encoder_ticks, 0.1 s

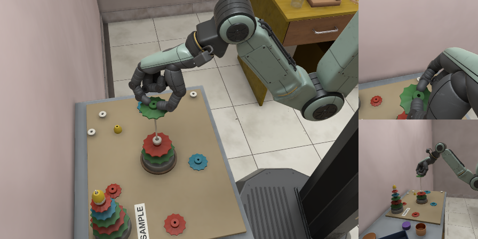R joints -5 7 134 -4 -98 40, 568 66 239, 19 35 -92, 88 -48 0, 5, tips 23 39 128, 25 72 131, 8 54 76, -14 52 67. Torso joints 757. Camera 519 529 782, -1 -62 -79, -100 2 0
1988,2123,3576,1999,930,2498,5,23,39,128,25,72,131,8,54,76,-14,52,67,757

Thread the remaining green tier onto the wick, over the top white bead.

1989,2122,3577,2000,931,2497,0,24,45,126,26,65,128,8,54,76,-14,51,67,757
